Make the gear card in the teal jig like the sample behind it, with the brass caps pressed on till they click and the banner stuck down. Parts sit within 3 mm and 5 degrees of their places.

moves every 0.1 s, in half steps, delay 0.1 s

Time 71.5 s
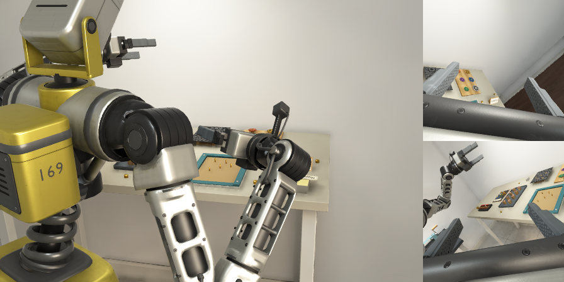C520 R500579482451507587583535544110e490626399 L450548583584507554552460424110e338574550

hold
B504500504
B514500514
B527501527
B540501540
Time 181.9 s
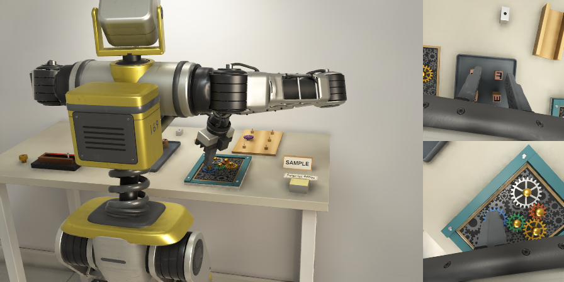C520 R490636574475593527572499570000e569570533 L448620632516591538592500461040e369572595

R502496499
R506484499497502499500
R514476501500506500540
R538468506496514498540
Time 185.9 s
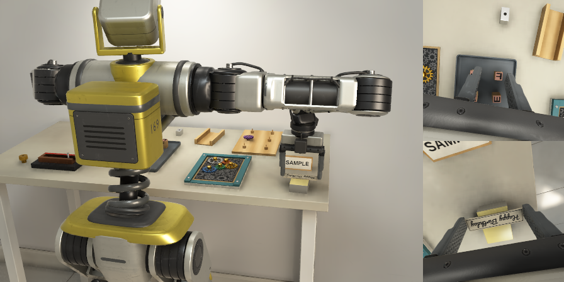C520 R557637548500600500595500469093e578561482 L448620632516591538592500461040e369571595

R500498500500500500494
R500492500
R498480501500498500500
R495464503500490500500
R489456509500480500500
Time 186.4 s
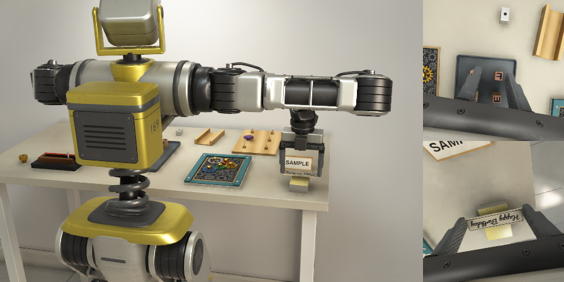C520 R557634548500600500595500470093e578560482 L448620632516591538592500461040e369571595

R484468512500472500500
R478484513500466500500
R476494514500462500500
R476500514500462500500
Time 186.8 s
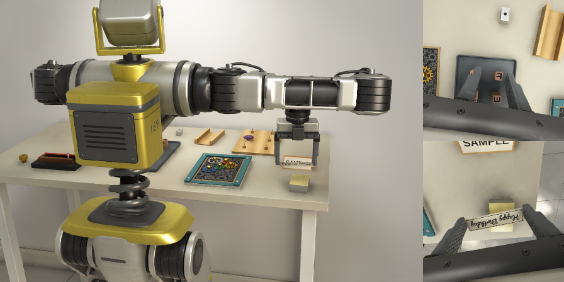C520 R553628551500600500600500492093e578560483 L448620632516591538592500461040e369571595

R478502513500462500500
R478500513500462500500
R478500513500462500500
R477500511500462500500e505496527
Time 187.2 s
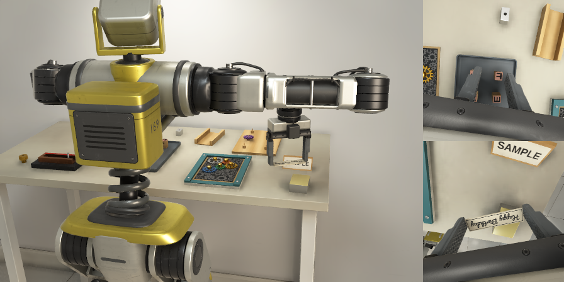C520 R548628553500600500598500521093e579561489 L448620632516591538592500461040e369571595

R477500511500462500500e503496528
R475500512500462500500e503498528
R474500511500462500500
R476500510500462500500
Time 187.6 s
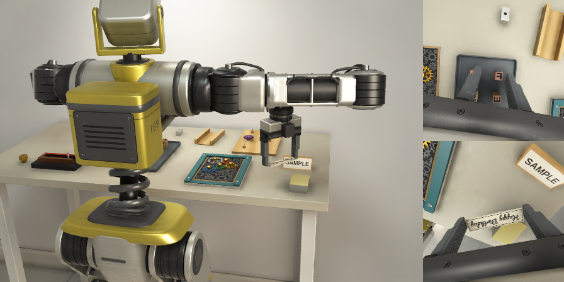C520 R542628556500600500587500549093e579560495 L448620632516591538592500461040e369572595

R475500508500462500500
R475500508501464502500
R475500508501464502500
R475500508500462500500
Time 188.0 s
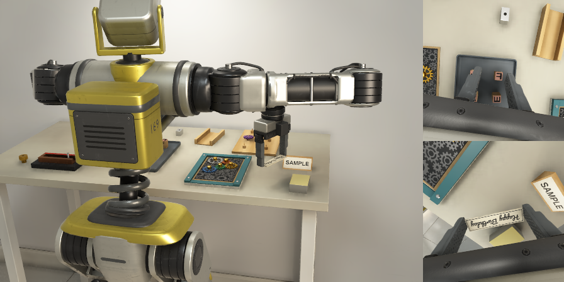C520 R537628558500600500570500571093e579561500 L448620632516591538592500461040e369571595

R475500508500462500500
R474500506500462500500
R474500506500462500500
R474500506500462500500e497494530
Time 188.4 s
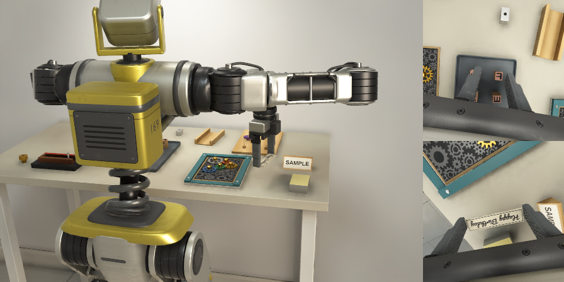C520 R531628559500600500547500588093e579561506 L448620632516591538592500461040e369571595

R474500506500462500500
R474500504500462500500
R474500504500462500500
R474500504500462500500
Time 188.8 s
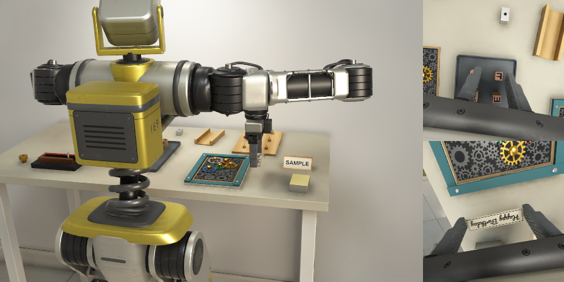C520 R525628560500600500519500598093e578561512 L448620632516591538592500461040e369571595

R473500502500462500500
R473500502500464500500
R473500502500464500500
R473500502500462500500
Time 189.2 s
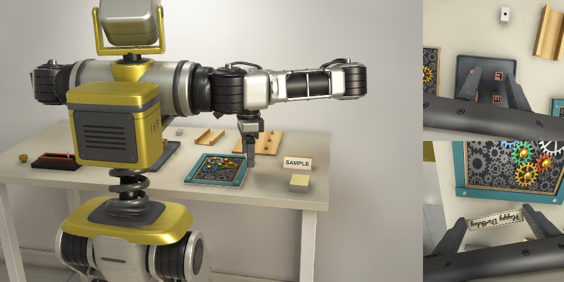C520 R520628561500600500491500600093e577561517 L448620632516591538592500461040e369571595

R472500500500462500500
R472500500498462501500e493494527
R474500499498462501500
R474500499501462502500
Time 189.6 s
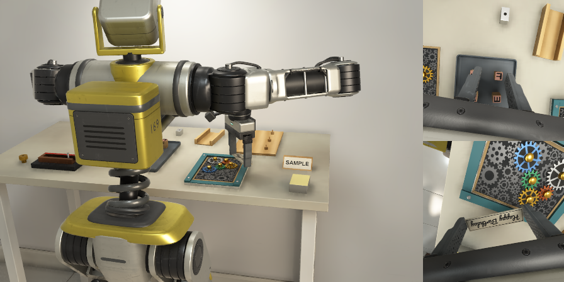C520 R514628561500600500462501593093e575561524 L448620632516591538592500461040e369571595

R473500497501462502500
R473500497500462500500
R473500497500462500500
R475500496500462500500
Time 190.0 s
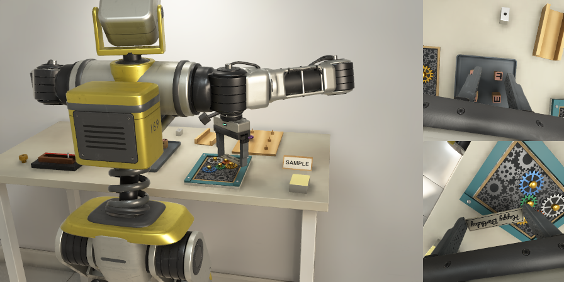C520 R508628560500600500437500578093e572561529 L448620632516591538592500461040e369571595

R474500495500462500500
R474500495500464500500
R474500495500464500500e484494528
R474502495500462500500
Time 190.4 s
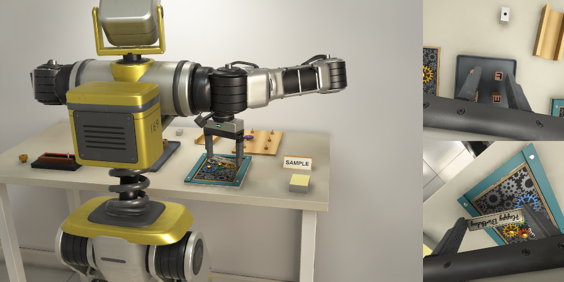C520 R502628559500600500418500557093e570561535 L448620632516591538592500461040e369571595

R474506495500462500500
R475514494500464500500
R480530493500470500500
R485542495500478500500
